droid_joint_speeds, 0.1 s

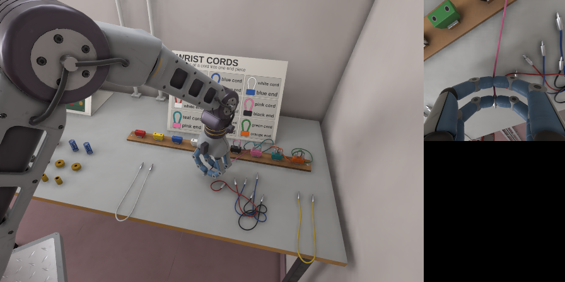R joints -17 35 95 0 54 85, 860 169 43, -6 -2 -100, 38 -93 -1, 0, tips 18 -7 131, 18 5 131, -18 10 131, -18 -9 131. Torso joints 300. Camera 601 -259 622, 38 63 -67, 87 -49 3

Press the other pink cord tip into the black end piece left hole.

[0.00, -0.08, -0.06, 0.00, 0.14, 0.00, 1.00, 0.000, 0.011, -0.010, 0.000, -0.010, -0.010, 0.000, -0.011, -0.010, 0.000, 0.009, -0.010, 0.000]
